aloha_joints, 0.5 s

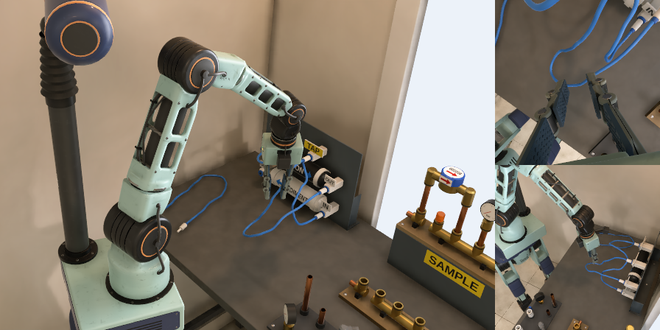R joints -25 17 -6 112 13 46 -62, 450 193 211, 5 16 -99, 96 -28 1, 30. Torso joints 420. Base. Camera -206 -1016 1226, 35 75 -56, 92 -39 6
[-0.442, 0.295, -0.105, 1.951, 0.225, 0.806, -1.090, 0.22, 0.420, 0.000, 0.000, 0.000]

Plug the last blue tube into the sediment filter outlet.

[-0.372, 0.148, 0.029, 2.140, 0.212, 0.869, -1.706, 0.22, 0.420, 0.000, 0.000, 0.000]
